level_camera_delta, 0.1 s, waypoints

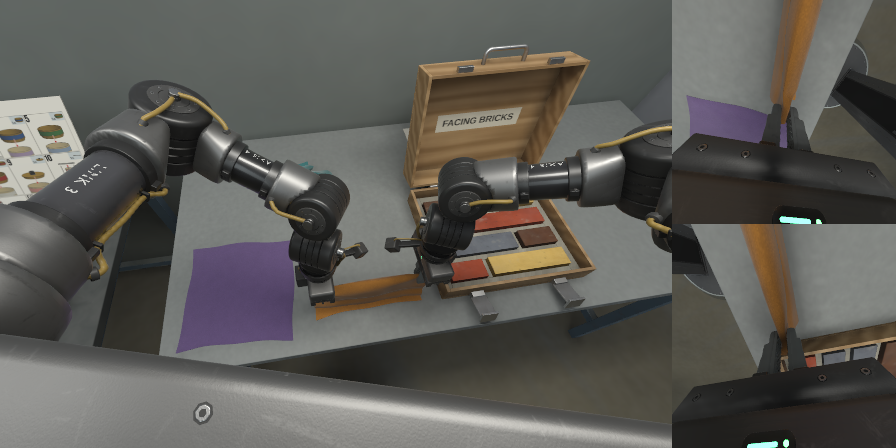R 193 669 292, 0 100 0, -16 0 99, 10. L -34 666 252, 0 100 0, 16 0 -99, 10. Base. Head 7 57. Camera 777, 0 84 54, 100 0 0

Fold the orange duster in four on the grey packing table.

R499506491499500500496 L499507491500500500497 B500500500 E501500
